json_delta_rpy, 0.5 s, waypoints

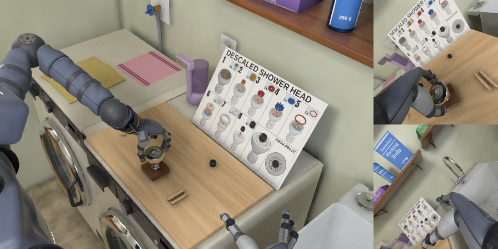R 457 -272 316, 50 86 -10, 86 -51 -7, 96, tips 15 -12 123, 21 106 124, 4 106 125, -13 107 122, -28 104 102. L 494 184 105, -1 -1 -100, -100 -9 1, 66, tips 15 -6 124, 23 -87 125, 6 -87 126, -10 -41 66, -22 -39 60. Camera 88 -569 930, 44 63 -64, 82 -57 0

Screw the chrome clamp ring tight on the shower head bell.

{"right": {"position": {"x": 0.4, "y": -0.4, "z": -0.7}}, "left": {"position": {"x": 1.5, "y": -1.3, "z": 0.0}, "rotation": {"roll": 0.3, "pitch": -0.2, "yaw": 57.7}, "grip": 0.69, "thumb": {"thumb_x": 0.1, "thumb_y": -0.2, "thumb_z": 0.0}, "index": {"index_x": 0.0, "index_y": -0.2, "index_z": 0.0}, "middle": {"middle_x": 0.0, "middle_y": 0.6, "middle_z": 0.0}, "ring": {"ring_x": 0.0, "ring_y": -0.1, "ring_z": 0.0}, "little": {"little_x": 0.3, "little_y": 0.0, "little_z": 0.0}}}
